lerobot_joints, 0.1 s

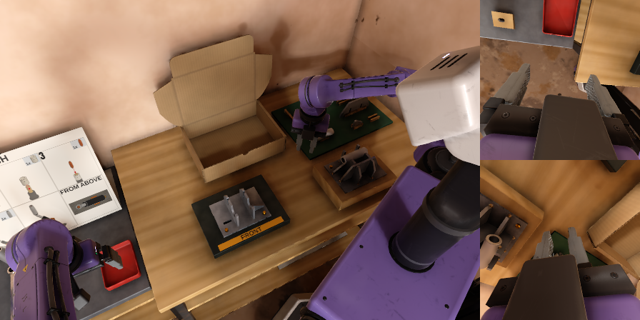R joints 92 73 96 128 -45 -117 -23, 398 -257 122, 1 1 -100, 89 45 1, 28. L joints 155 47 15 96 -26 -77 10, 523 373 165, 10 -10 -99, -42 -90 5, 94. Torso joints 710. Base. Camera 104 313 860, 44 -43 -79, -74 -67 -4
{"right_j1.pos": 92.4, "right_j2.pos": 73.1, "right_j3.pos": 95.8, "right_j4.pos": 128.0, "right_j5.pos": -45.3, "right_j6.pos": -117.1, "right_j7.pos": -22.5, "right_grip.pos": 29, "left_j1.pos": 154.6, "left_j2.pos": 47.2, "left_j3.pos": 14.6, "left_j4.pos": 95.5, "left_j5.pos": -25.6, "left_j6.pos": -77.1, "left_j7.pos": 9.8, "left_grip.pos": 100, "t1.pos": 710.1, "forward.pos": 0.0, "left.pos": 0.0, "turn_left.pos": 0.0}

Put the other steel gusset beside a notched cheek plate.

{"right_j1.pos": 92.5, "right_j2.pos": 86.2, "right_j3.pos": 94.2, "right_j4.pos": 127.9, "right_j5.pos": -46.7, "right_j6.pos": -116.8, "right_j7.pos": -23.0, "right_grip.pos": 29, "left_j1.pos": 154.6, "left_j2.pos": 47.2, "left_j3.pos": 14.6, "left_j4.pos": 95.6, "left_j5.pos": -25.7, "left_j6.pos": -77.0, "left_j7.pos": 9.8, "left_grip.pos": 100, "t1.pos": 710.1, "forward.pos": 0.0, "left.pos": 0.0, "turn_left.pos": 0.0}
